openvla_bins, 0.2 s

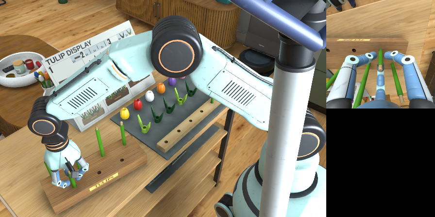R -273 203 860, 1 73 68, -99 8 -7, 21, tips 0 -18 146, 16 9 146, -16 9 147. Base. Camera 833, 0 -73 -68

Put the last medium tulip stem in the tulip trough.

128 116 117 128 128 128 46 128 126 128 129 128 128 127 128 128 128 128 128
